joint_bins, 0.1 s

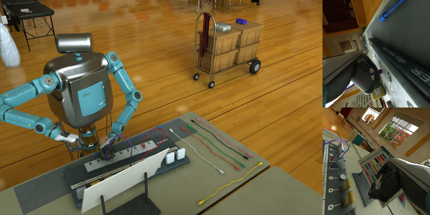R joints 46 91 -53 119 75 -21 11, 471 -351 292, 34 16 -93, 84 39 38, 9, tips 17 30 107, 18 64 108, 6 43 74. L joints 40 11 -82 81 41 -14 -71, 412 -148 56, 73 -42 -54, 50 87 -2, 0, tips 17 -36 106, 19 -58 108, 6 -45 63. Torso joints 389. Base. Camera 1496 -912 1244, -55 64 -53, 76 65 0

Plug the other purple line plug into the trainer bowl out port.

128 128 128 128 128 128 128 24 128 128 128 128 128 128 128 128 128 128 128 128 128 128 128 128 0 128 128 128 128 128 128 128 128 128 128 128 128 128
